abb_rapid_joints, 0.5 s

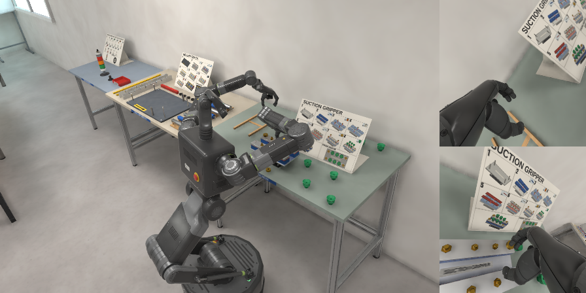R joints 118 22 -98 111 75 -96 111, 472 -49 991, 0 2 -100, 91 -40 0, 46, tips 14 17 124, 24 78 125, 7 78 125, -10 40 64, -22 39 58. L joints 108 48 -84 80 87 -70 14, 617 265 1043, 0 0 -100, -94 33 0, 53, tips 15 -13 124, 23 -81 125, 7 -81 125, -10 -40 66, -21 -39 59. Torso joints 226. Base. Camera -577 -1288 2066, 39 74 -55, 85 -52 -11
T_ROB_R: MoveAbsJ [117.9,21.5,-97.9,110.6,74.5,-95.9,111.0], vmax, fine, tool0;
T_ROB_R: g_MoveTo 46.1;
T_ROB_R: Set_thumb [14.1,16.6,124.0];
T_ROB_R: Set_index [23.6,77.5,124.8];
T_ROB_R: Set_middle [6.6,77.7,125.0];
T_ROB_R: Set_ring [-10.1,40.2,64.4];
T_ROB_R: Set_little [-21.5,39.4,58.0];
T_ROB_L: MoveAbsJ [108.2,48.3,-83.8,80.3,86.8,-70.1,14.0], vmax, fine, tool0;
T_ROB_L: g_MoveTo 53.4;
T_ROB_L: Set_thumb [14.8,-12.6,124.3];
T_ROB_L: Set_index [23.4,-81.0,125.3];
T_ROB_L: Set_middle [6.7,-81.0,125.2];
T_ROB_L: Set_ring [-9.7,-40.0,66.0];
T_ROB_L: Set_little [-21.0,-39.2,59.1];
Set_torso [226.1];
Set_base [0.0,0.0,0.0];

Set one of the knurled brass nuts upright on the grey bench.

T_ROB_R: MoveAbsJ [114.6,31.4,-91.0,123.7,73.2,-76.1,75.0], vmax, fine, tool0;
T_ROB_R: g_MoveTo 46.2;
T_ROB_R: Set_thumb [14.2,16.4,124.0];
T_ROB_R: Set_index [23.6,77.7,124.8];
T_ROB_R: Set_middle [6.6,78.0,125.0];
T_ROB_R: Set_ring [-10.1,40.2,65.9];
T_ROB_R: Set_little [-21.4,39.2,59.5];
T_ROB_L: MoveAbsJ [108.1,48.3,-83.8,80.2,86.8,-70.0,14.0], vmax, fine, tool0;
T_ROB_L: g_MoveTo 53.3;
T_ROB_L: Set_thumb [14.8,-13.3,124.3];
T_ROB_L: Set_index [23.4,-80.9,125.3];
T_ROB_L: Set_middle [6.6,-80.6,125.2];
T_ROB_L: Set_ring [-9.7,-39.9,65.9];
T_ROB_L: Set_little [-21.2,-39.2,58.9];
Set_base [0.0,-0.1,0.0];
